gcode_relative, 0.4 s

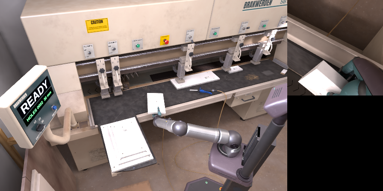R 685 -249 82, 45 -87 20, 4 -20 -98, 13, tips 16 33 124, 18 61 126, 4 60 125, -12 58 122, -27 55 109. Base. Camera 213 967 1327, 35 -68 -64, -89 -46 0

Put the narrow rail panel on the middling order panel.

G91 G1 X-12.4 Y24.9 Z34.8 A0.0 B0.0 C0.0 S0.0
M100 (index) -0.1 -0.9 -0.4
